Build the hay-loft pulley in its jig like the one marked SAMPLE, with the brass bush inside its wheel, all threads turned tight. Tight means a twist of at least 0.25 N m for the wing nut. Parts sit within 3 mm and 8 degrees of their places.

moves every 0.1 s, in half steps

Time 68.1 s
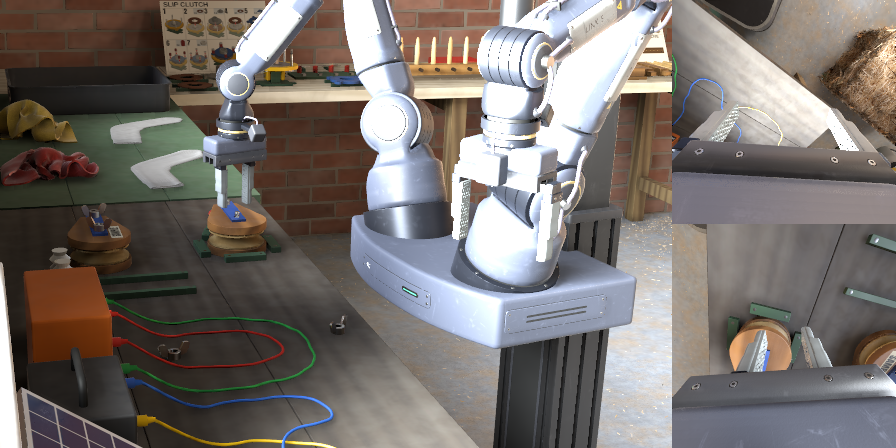C518 R457651748500600501424500435042e504531759 L554612574500600500577500436110e605528627

R517500368498434499500
R517502368498432499500
R523502366498432499500e454514486
R529500368500432500500e449516480
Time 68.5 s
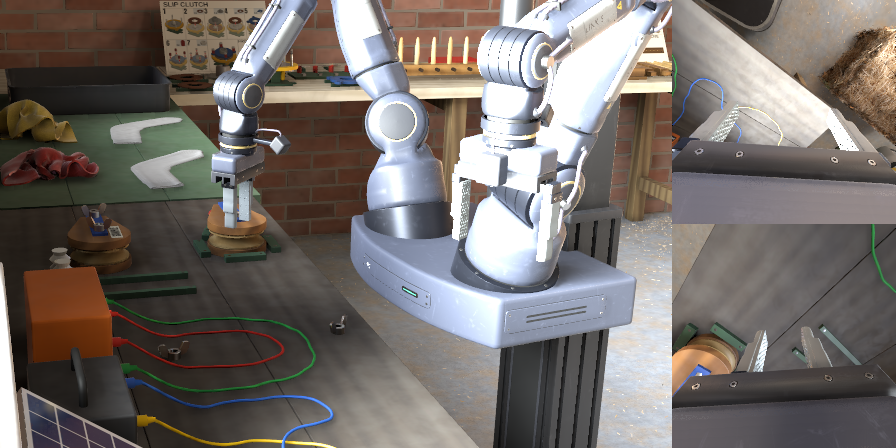C518 R461652719500600501465501406042e497533756 L554612574500600500577500436110e605529627

R542500373500434500500
R555502375498432499500
R573502385498432499500
R584502397498434499500
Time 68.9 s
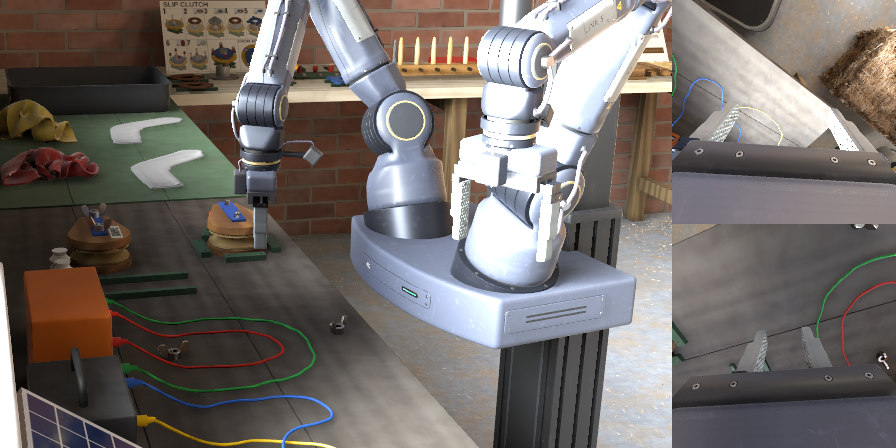C518 R474652694500600501515501401042e486536747 L554612574500600500577500436110e605529627

R598500405498432499500
R605502416498432499500e465514427
R605508424498432499500e465520415
R598518431498436499500e469526401
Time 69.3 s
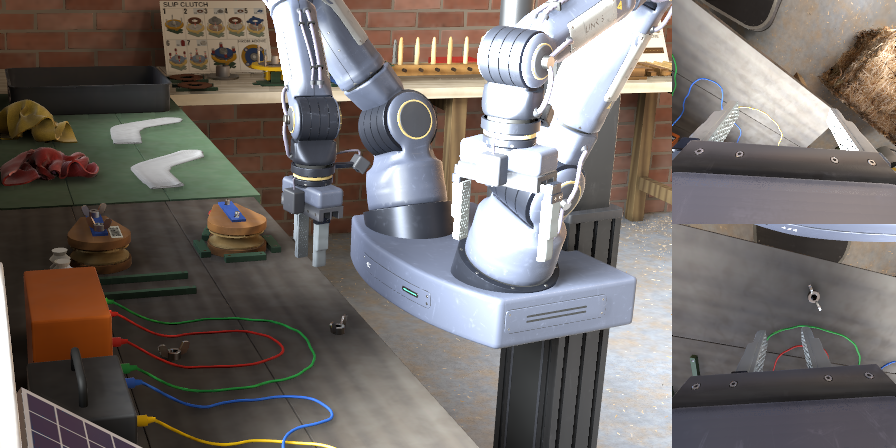C518 R496653676500600500561501421042e479539731 L554612574500600500577500436110e605528627

R577546446500444500500e467538389
R552572464500452500500
R527566483498466499500
R510546495498480499500
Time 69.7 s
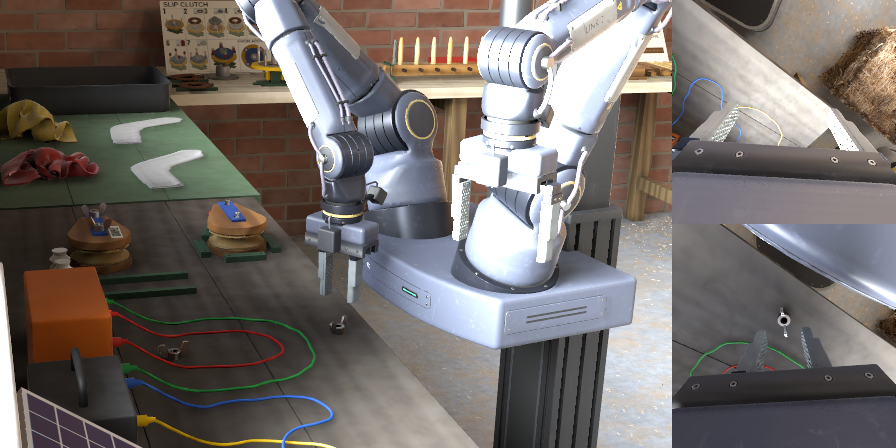C518 R506666669500600500583501444042e473547708 L554612574500600500577500436110e605528627

R502522501498492499500
hold
hold
R501498503500500500500
hold
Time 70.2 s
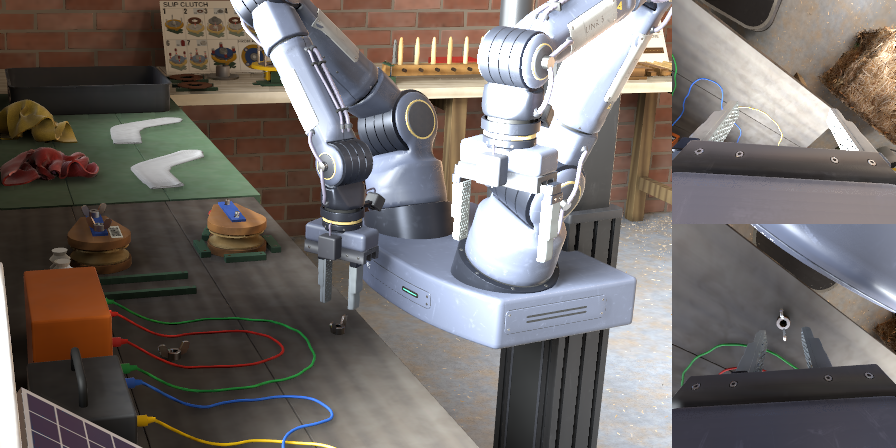C518 R506668669500600500584500446042e472549706 L554612574500600500577500436110e605528627

R501502503
R499514502500498500500
R500528504500496500500
R501542503
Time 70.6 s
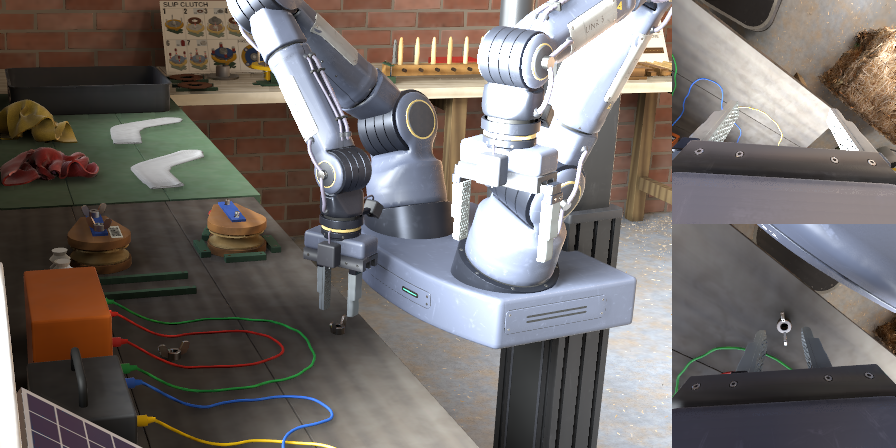C518 R506671669500600500585500447042e471551704 L554612574500600500577500436110e605528627

R501546503
R501538503
R501524503
R501510503
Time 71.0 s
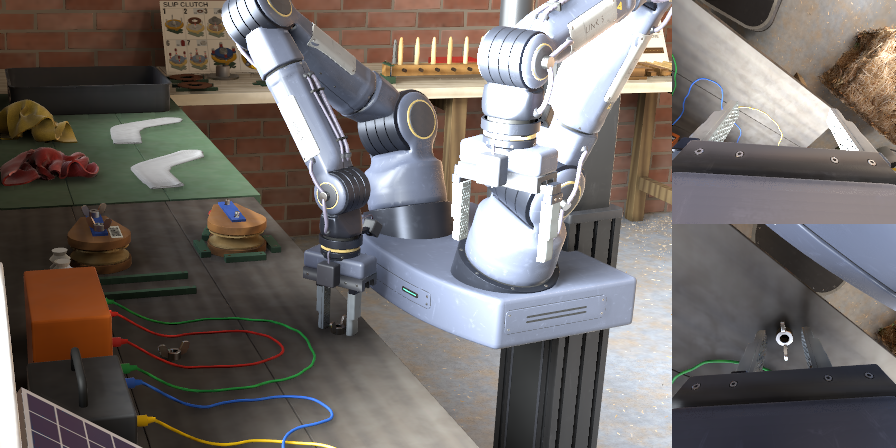C518 R506680669500600500585500447042e470557697 L554612574500600500577500436110e605528627

hold
R502500501
hold
R501498503500498500460
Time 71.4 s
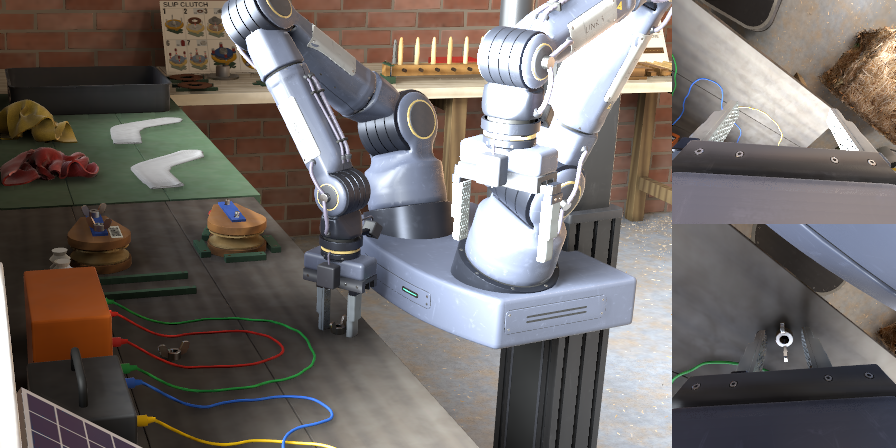C518 R506680669500600500585500448042e470557696 L554612574500600500577500436110e605528627

R501498503500498500460
R502498501499500502460
R500500500
hold
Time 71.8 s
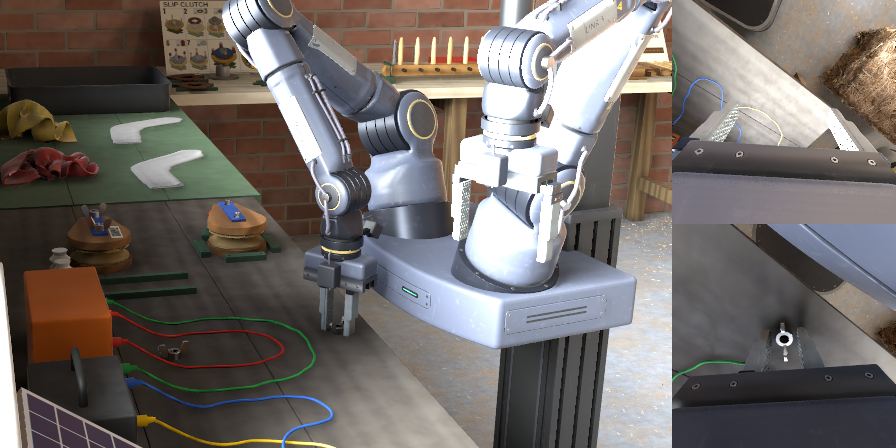C518 R506680669499600500585501448024e471557696 L554612574500600500577500436110e605528627

R501500503500500500469
hold
hold
R501496503
R502484501e497494517
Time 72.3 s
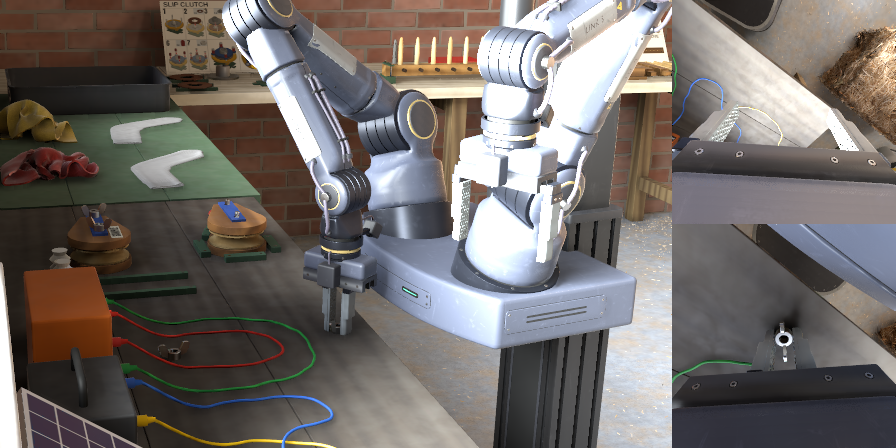C518 R506679669499600500585501448020e471557696 L554612574500600500577500436110e605528627

R502466501e499480532
R501436503
R497410505
R482398515
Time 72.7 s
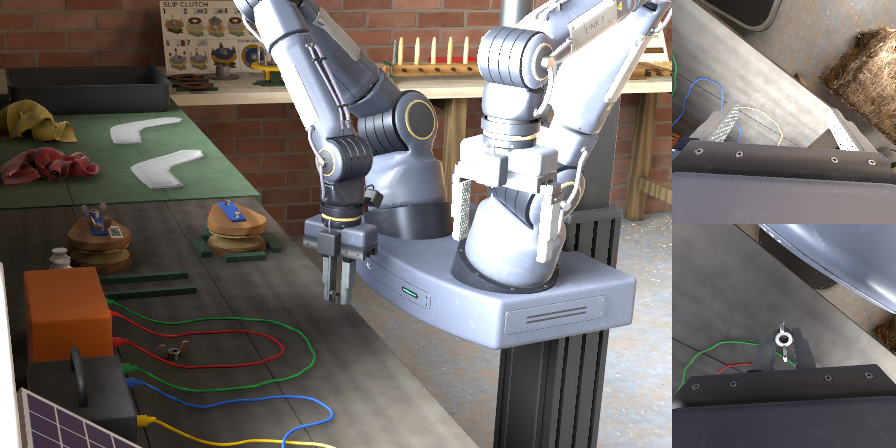C518 R505664670499600500585501448020e473548708 L554612574500600501577500436110e605529627

R463404529
R436432548e516468627
R413462566
R400488575
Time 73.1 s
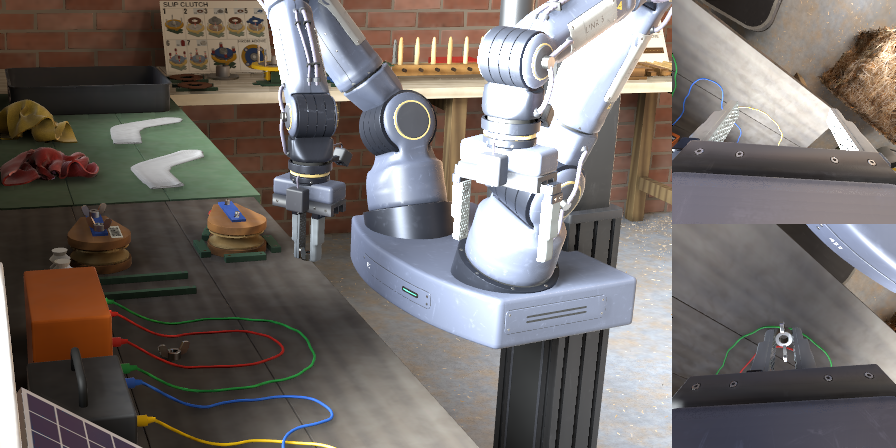C518 R490652680500600500585500448020e477540734 L554612574500600501577500436110e605529627

R398496578
R402498588
R411498600
R428500611
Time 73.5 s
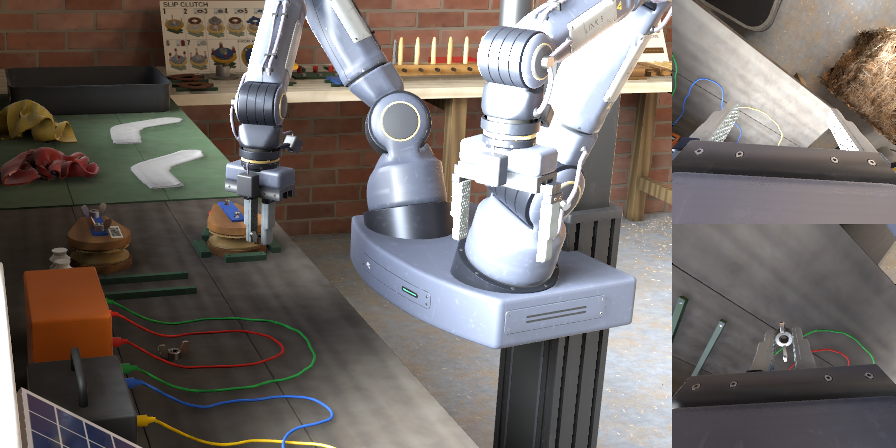C518 R470652700500600500585500448020e484539752 L554612574500600501577500436110e605529627

R443500617e553488558
R460498623
R476498628
R486498630
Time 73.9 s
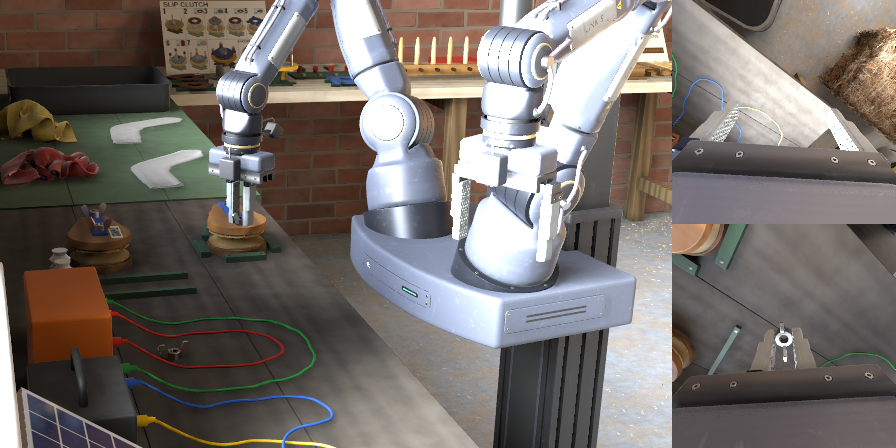C518 R462652723500600500585500448020e497535762 L554612574500600500577500436110e605528627

R491500630
R493502634
R495504628
R494510621
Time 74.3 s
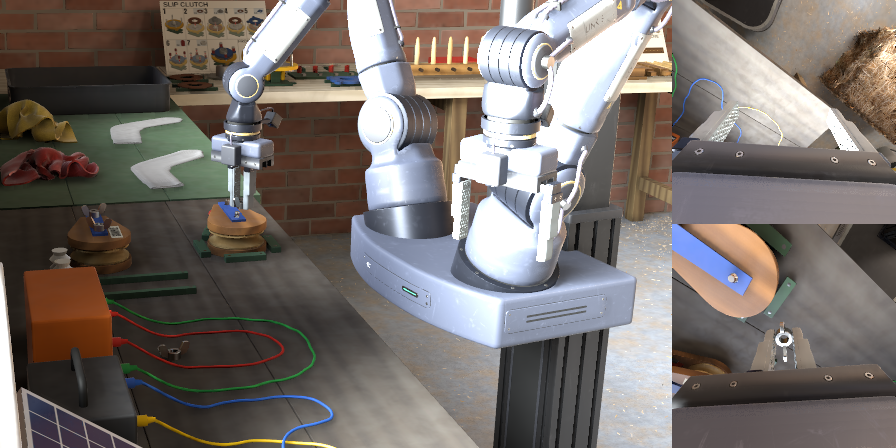C518 R459652754499600499585500448020e507532764 L554612574500600500577500436110e605528627

R494516602
R496516572
R497512543
R499506521
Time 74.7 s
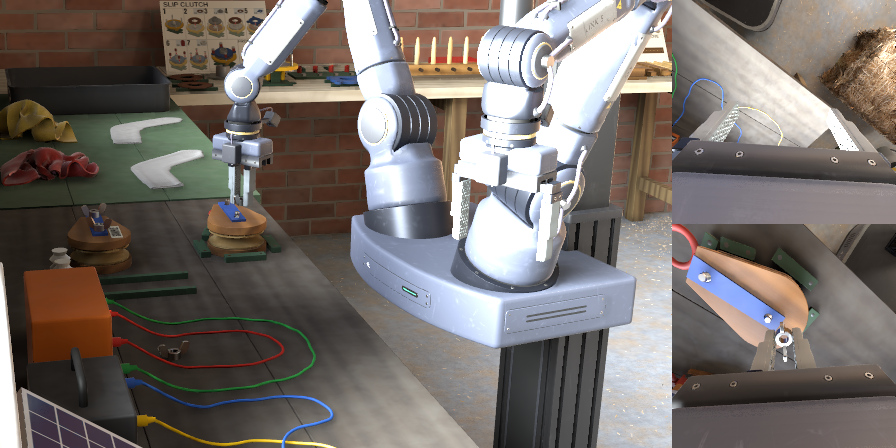C518 R458656768499600500585500448020e506534767 L554612574500600500577500436110e605528627

hold
hold
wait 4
R498498499
hold
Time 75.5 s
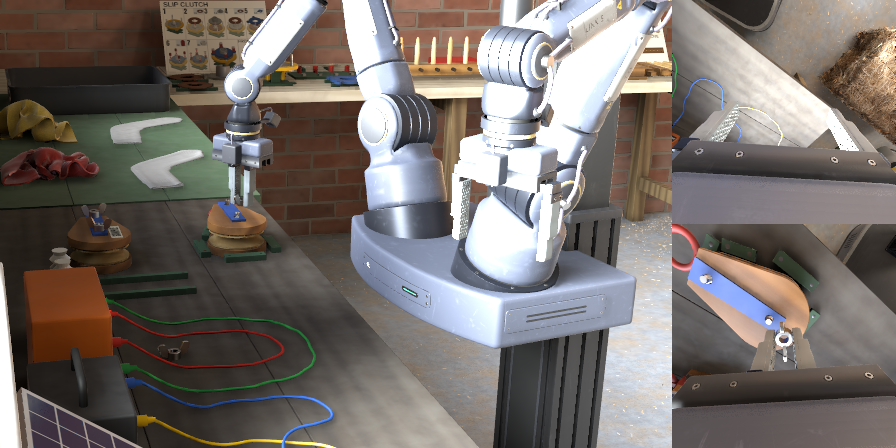C518 R458656768499600500585501448020e505534768 L554612574500600500577500436110e605528627

hold
hold
R497500510
R492502521
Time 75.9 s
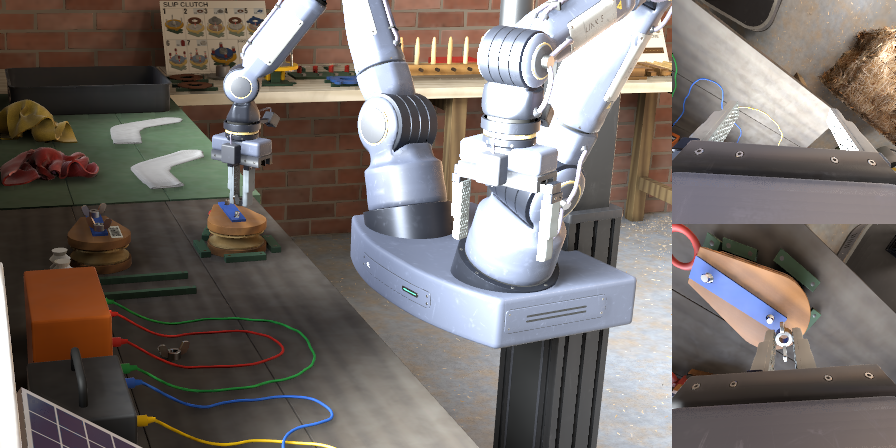C518 R458656769499600500585501448020e505535768 L554612574500600500577500436110e605528627

R491510527
R493516524
R494518513e489518522
R498518503
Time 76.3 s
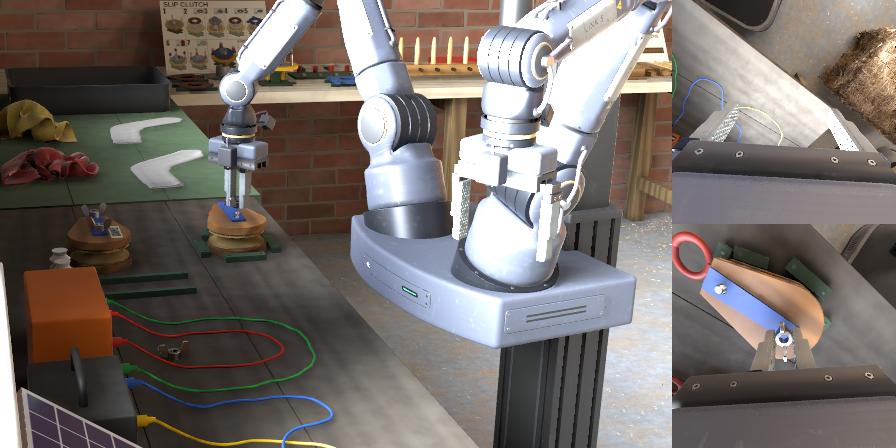C518 R456659773500600500585500448020e503537772 L554612574500600500577500436110e605528627

R502518501
R501514498
hold
hold
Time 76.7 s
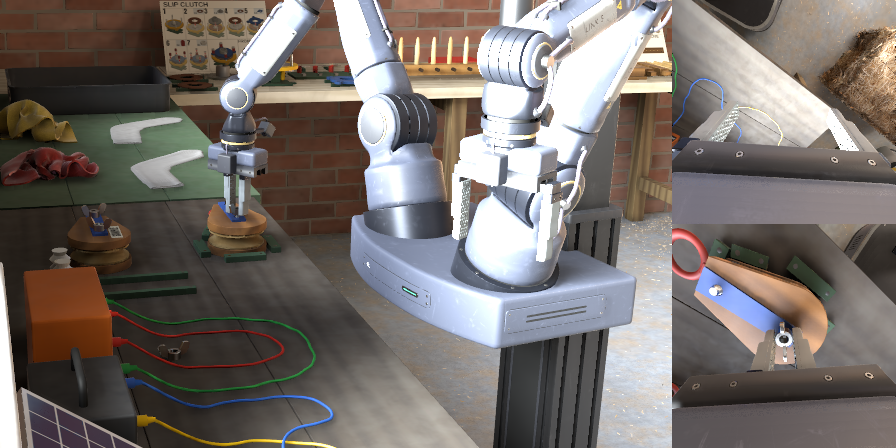C518 R456662773499600500585501448020e501539773 L554612574500600500577500436110e605528627

R502500501500548500500
R502500501500596500500
R502500501500612500500
R502500501498614499500
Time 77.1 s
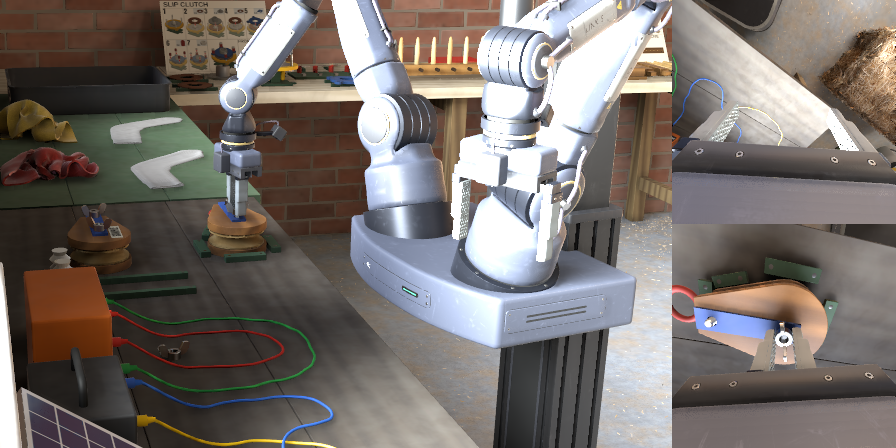C518 R456662773500600500546500411020e500538771 L554612574500600500577500436110e605528627

R502500501498616499500
R503500499500614500500
R503500499500616500500
R503500499500614500500
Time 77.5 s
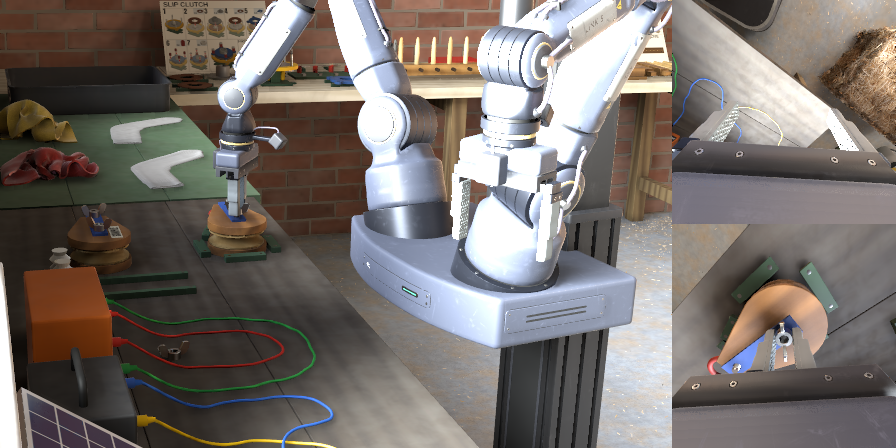C518 R456662773500600500462500407020e498537767 L554612574500600500577500436110e605528627

R503500499500614500500e495498492
R503500499500612500500
R503500499500616500500
R501500498499616502500
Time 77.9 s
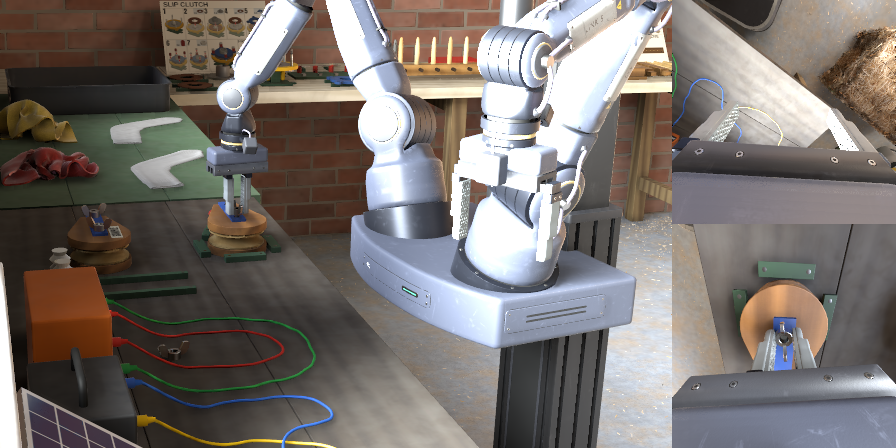C518 R456662773500600500406500467020e496537765 L554612574500600500577500436110e605528627

R501500498499614502500
R501500498500614500500
R501500498500614500500
R501500498499614502500
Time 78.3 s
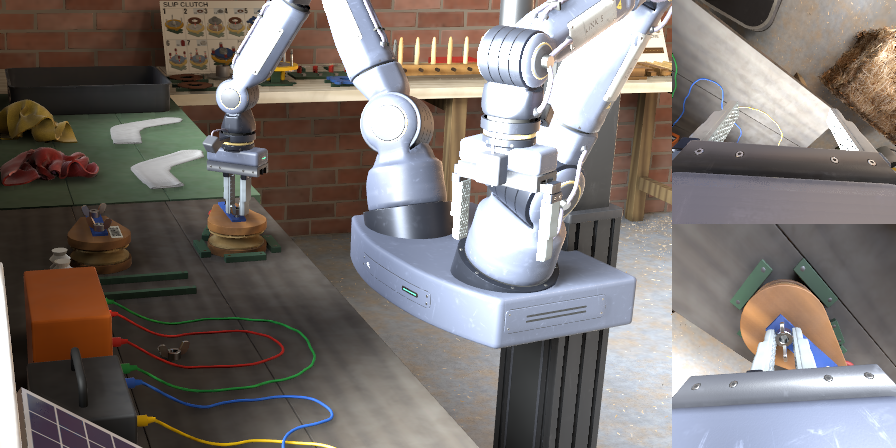C518 R456662773500600500413500549020e494536761 L554612574500600500577500436110e605528627

R501500498499614502500
R500500500500612500500e493500489
R500500500500614500500
R500500500500616500500
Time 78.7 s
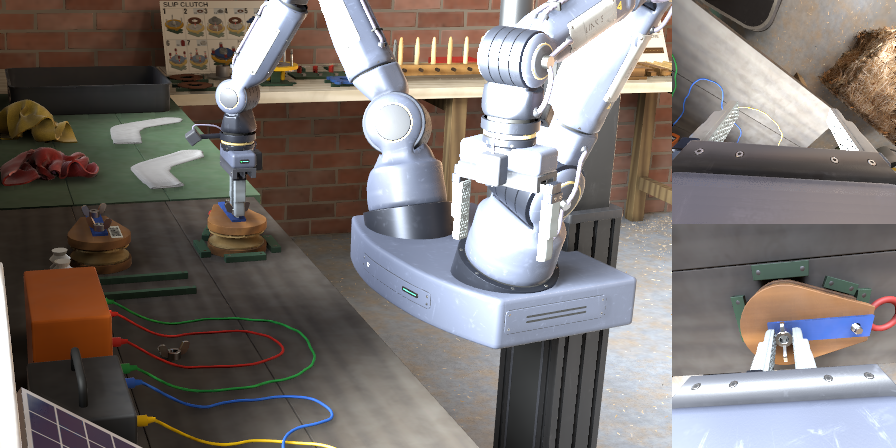C518 R456662773500600500479500598020e493536758 L554612574500600500577500436110e605529627

R501500498500614500500e475498461
R500500500500606500538e465500446
R500500500500566500500
hold
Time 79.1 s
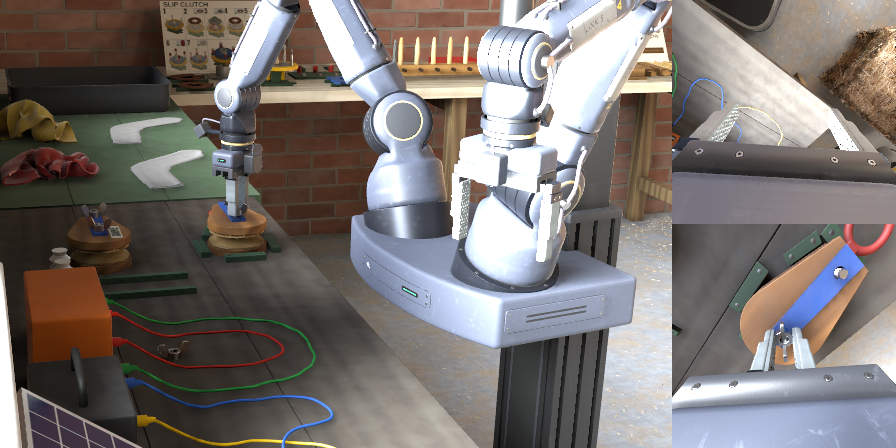C518 R456662773500600500549500587020e487536750 L554612574500600500577500436110e605528627

R500500500500504500500
hold
hold
hold
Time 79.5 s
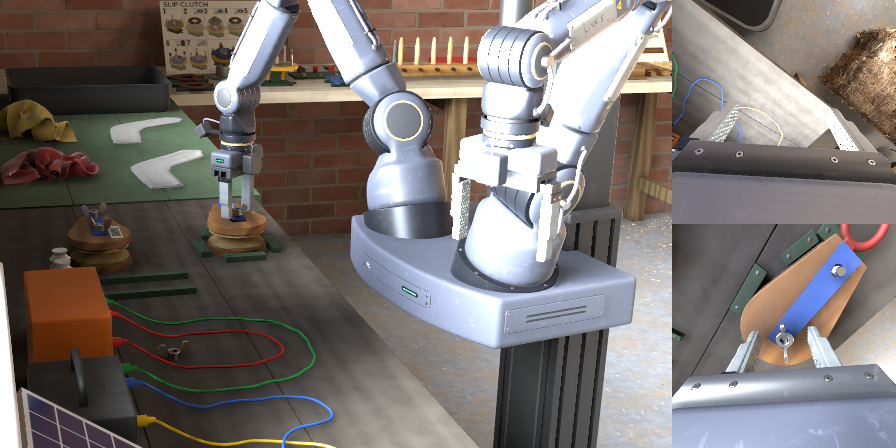C518 R456662773500600500550500586058e487536750 L554612574500600500577500436110e605528627

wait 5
R503500502
hold
hold
hold
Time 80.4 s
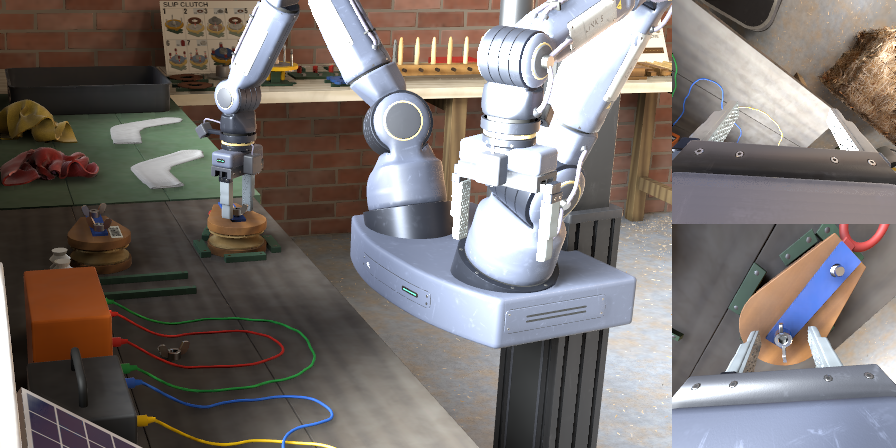C518 R456662773500600500550500587058e487536750 L554612574500600500577500436110e605528627

R501498498500450500500e497500489
R503496499500400500500
R502498501500382500500
R502498501500378500500
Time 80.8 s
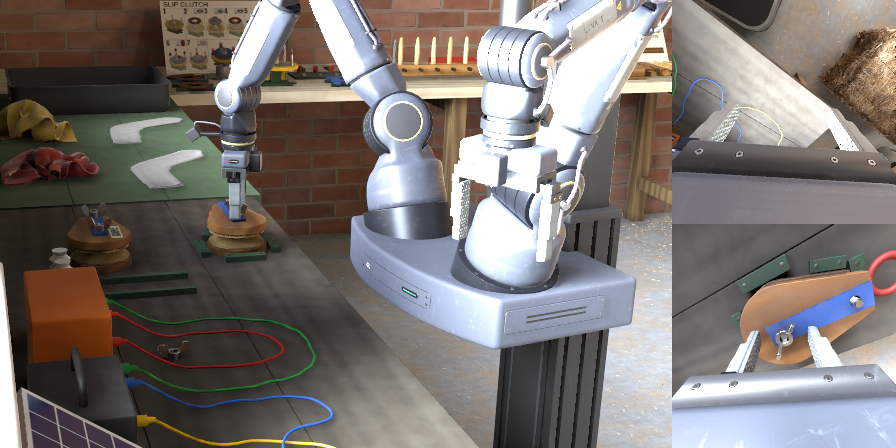C518 R456662773500600500494500600058e488536751 L554612574500600500577500436110e605529627

R502500501500378500500
R502498501500380500500
R502498501500382500500
R500500500500380500500
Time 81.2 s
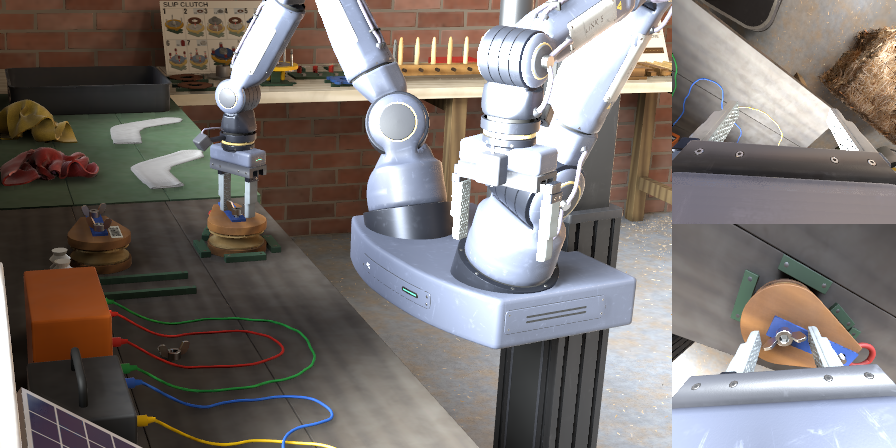C518 R456662773500600500418500557058e491536756 L554612574500600500577500436110e605529627

R500500500500382500500
R502498501500380500500
R503498499498380499500
R503500499498378499500
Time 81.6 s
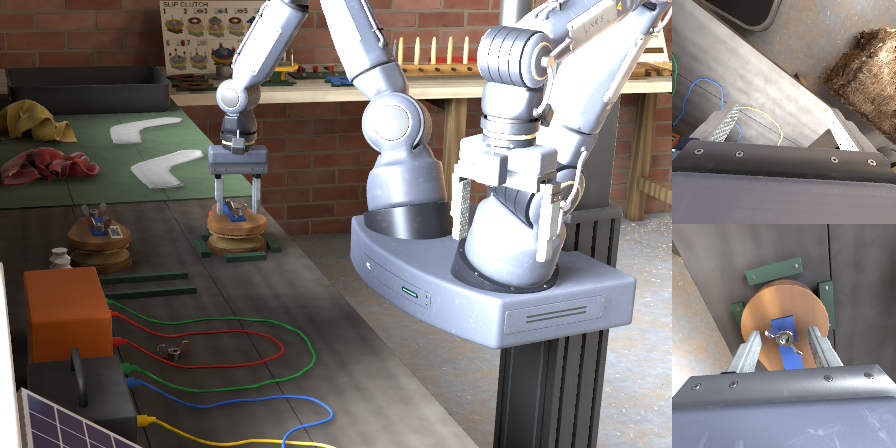C518 R456662773500600500404500472058e494536760 L554612574500600500577500436110e605529627

R500500500500380500500
R500498500500382500500
R502498501500378500500
R502500501500382500500
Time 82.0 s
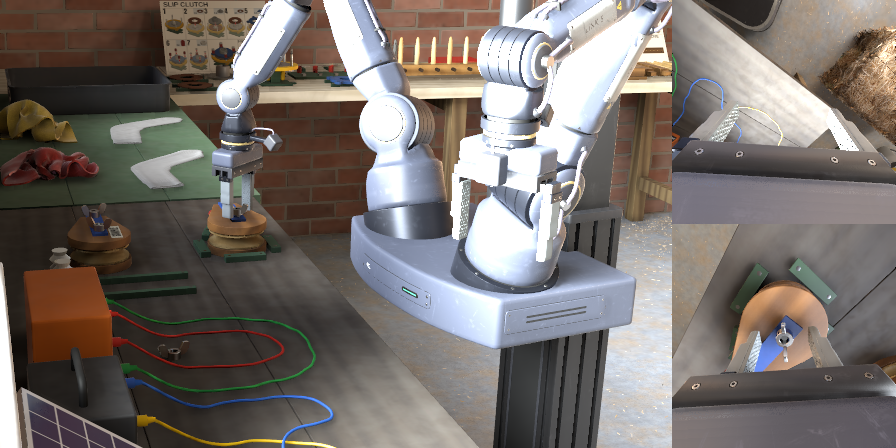C518 R456662773500600500462500407058e495537763 L554612574500600500577500436110e605529627

R503500499500380500500
R501500498500380500500
R500498500500382500500
R502498501500378500500
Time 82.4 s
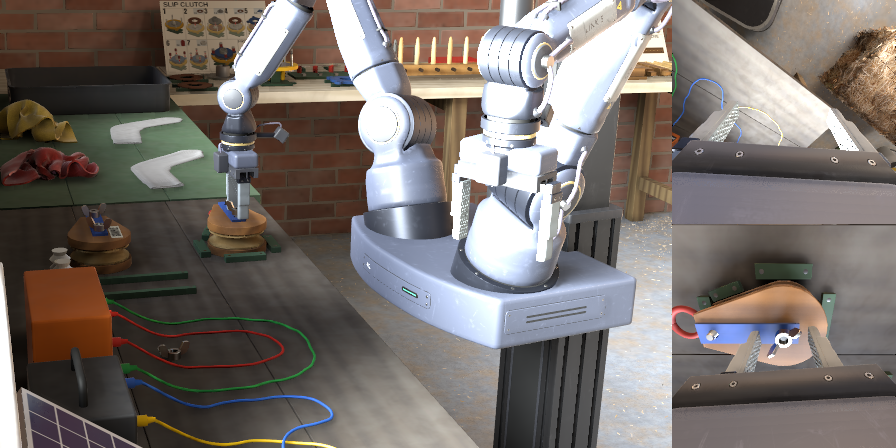C518 R456662773500600500549500413058e497537766 L554612574500600500577500436110e605529627

R502498501500380500500e511504521
R502500501500382500500
R500500500500378500500
R501500498500380500500
